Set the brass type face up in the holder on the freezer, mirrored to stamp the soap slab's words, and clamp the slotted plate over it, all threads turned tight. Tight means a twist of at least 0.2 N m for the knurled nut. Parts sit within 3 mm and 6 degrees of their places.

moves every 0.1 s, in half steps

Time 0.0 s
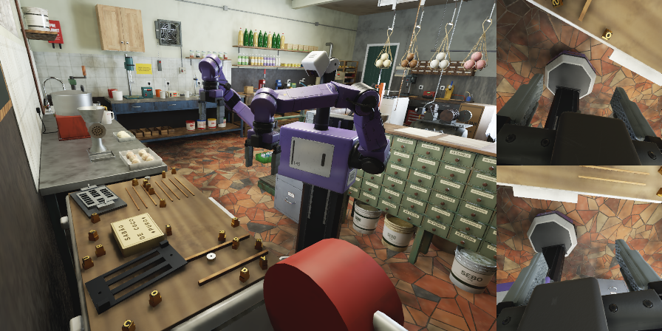C522 R465560526500600500421500562094e480545599 L516585454500600500421500562094e597526474

hold
B502500503
B505500511
B511500522
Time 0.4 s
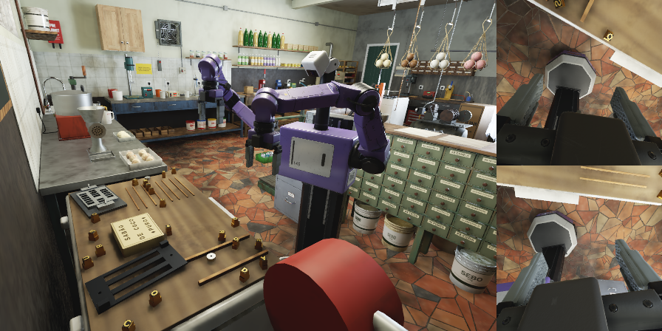C522 R465559525500600500421500561094e479545597 L516584453500600500421500561094e597526473

L501502494 B517501534
R500500493 B523501545
B528501554
R502500493 B532502561
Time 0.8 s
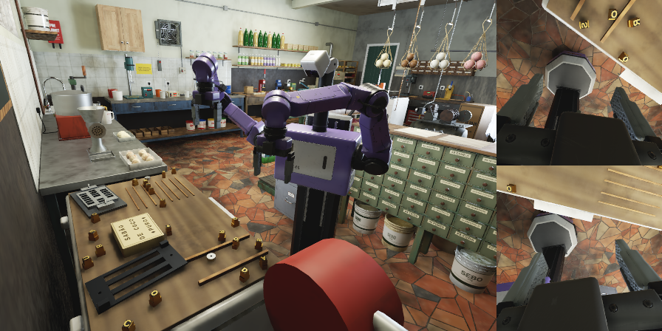C522 R463559498500600500413500549094e469545576 L524585434500600500413500549094e601526467

R502500496 B536502569
L503500498 B538503575
B541503579
B542503583
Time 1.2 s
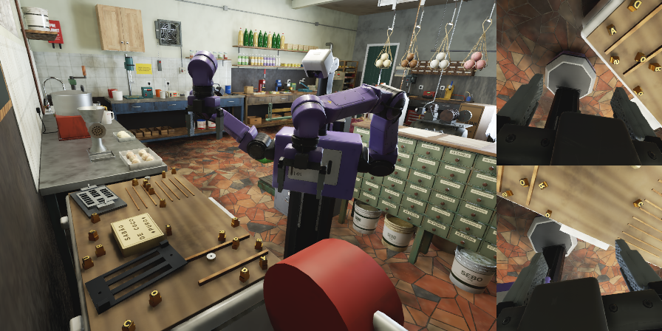C522 R469560457500600500404500529094e458544536 L543585408500600500404500529094e610526457

B543503583
B543504584
B542503582
B540503577
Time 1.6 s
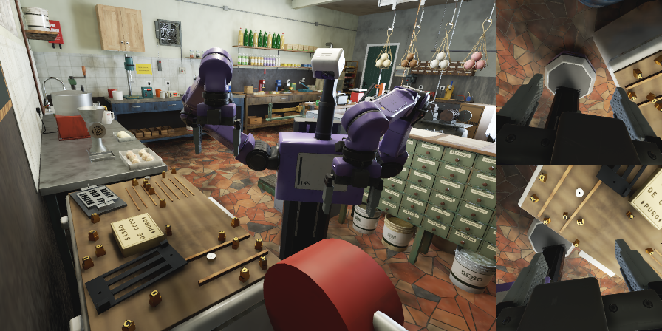C522 R485560415500600500400500506094e456544489 L568585385500600500400500506094e622526449

B538503572
B535503567
B530502558
B525502548
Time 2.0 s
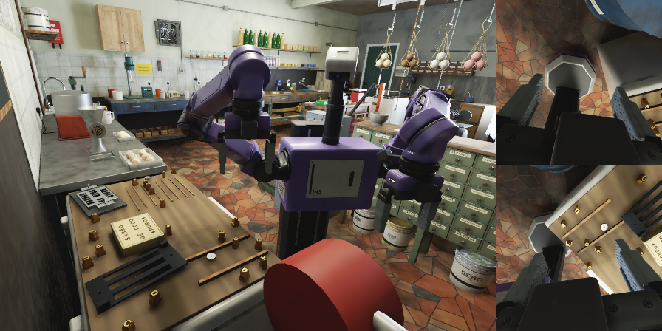C522 R502560388500600500401500489094e462544451 L589585373500600500401500489094e633526444

L498498504 B521501539
B515501529
R498500504 L497498502 B509501518
R495500504 L497498502 B503501509
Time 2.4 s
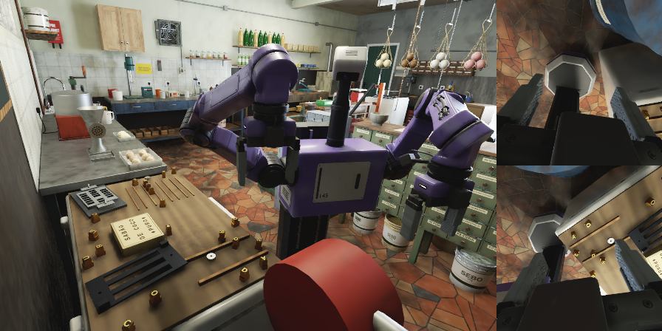C522 R513560375500600500402500480094e468544435 L601585367500600500402500480094e639526443

R495498506 L495496504 B496501509
B487500518
L498498504 B478500533
R504498505 L504498505 B469499547
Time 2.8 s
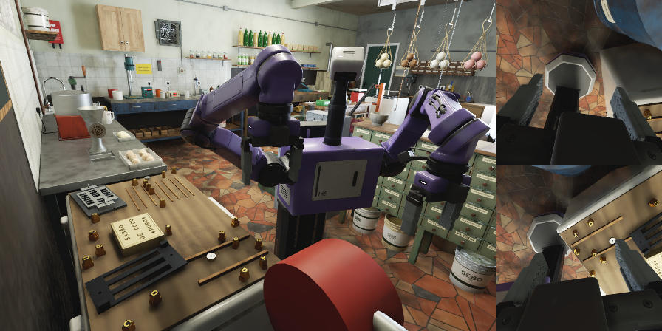C522 R517560378500600500403500475094e469545435 L605585374500600500403500475094e639526449

L506498505 B462498558
R505498504 B455498568
B450497574
L500500503 B445496580
